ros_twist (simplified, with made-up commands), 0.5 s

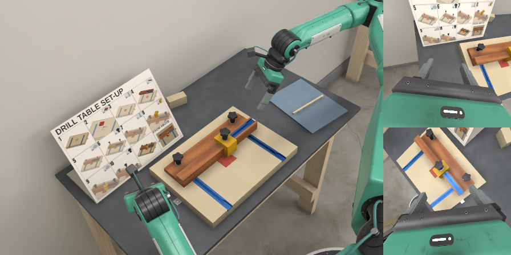R 507 -276 1058, 35 32 -88, 58 -81 -6, 110. L 718 184 1019, 53 -52 -67, -71 -70 -2, 70. Base. Camera 251 758 2013, 31 -62 -72, -93 -37 -7

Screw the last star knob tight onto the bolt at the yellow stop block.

right_twist: {linear: {x: -0.066, y: -0.079, z: 0.062}, angular: {x: 0.21, y: -0.39, z: 0.43}}
right_gripper: {position: 0.110}
left_twist: {linear: {x: 0.001, y: -0.001, z: 0.000}, angular: {x: 0.00, y: 0.00, z: 0.00}}
left_gripper: {position: 0.070}
cmd_vel: {linear: {x: 0.000, y: 0.000}, angular: {z: 0.000}}
